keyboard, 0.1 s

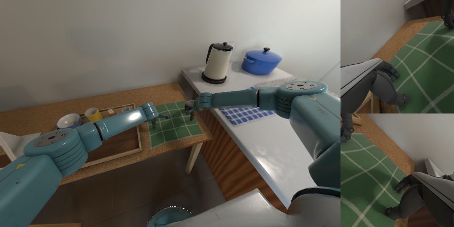R 120 536 487, 0 100 -1, -26 1 97, 54, tips 15 12 125, 21 80 125, 4 82 125. L -103 536 426, 0 100 -1, 26 -1 -96, 55, tips 15 -12 125, 21 -82 125, 4 -82 125. Base. Head -18 47. Camera 551, 0 73 68, 100 0 0

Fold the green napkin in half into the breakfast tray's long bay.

R> z2 L> x9 index 2 -4 1 middle -1 -2 2
